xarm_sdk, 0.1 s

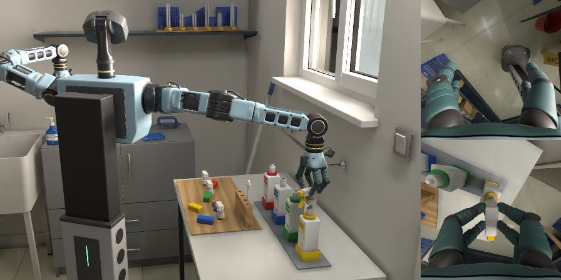R 2 -774 261, -2 0 -100, -64 -77 1, 15, tips 19 -14 130, 19 17 131, -19 16 131, -19 -15 130. L 340 409 436, 0 0 -100, 0 -100 0, 112, tips 19 66 131, 19 -66 131, -19 -66 131, -19 66 131. Base. Camera -1424 -888 840, 91 30 -28, 31 -95 0
right.set_servo_cartesian([2.0, -773.9, 261.1, 179.3, 0.7, -39.5])
right.set_gripper_position(113)
right.move_thumb(18.8, -14.2, 129.9)
right.move_index(18.6, 16.9, 130.5)
right.move_middle(-18.6, 15.9, 130.7)
right.move_ring(-18.6, -15.2, 130.2)
left.set_servo_cartesian([340.3, 409.1, 436.2, -180.0, 0.1, 0.0])
left.set_gripper_position(850)
left.move_thumb(18.6, 66.1, 131.0)
left.move_index(18.6, -66.1, 131.0)
left.move_middle(-18.6, -66.1, 131.0)
left.move_ring(-18.6, 66.1, 131.0)
base.move(0.0, 0.0, 0.0)

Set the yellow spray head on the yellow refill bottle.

right.set_servo_cartesian([2.0, -773.7, 254.9, 179.3, 0.7, -39.5])
right.set_gripper_position(1)
right.move_thumb(18.8, 11.0, 115.8)
right.move_index(18.6, -24.8, 100.7)
right.move_middle(-18.6, -25.9, 99.7)
right.move_ring(-18.6, 24.8, 101.9)
left.set_servo_cartesian([340.2, 409.1, 436.2, -180.0, 0.1, 0.0])
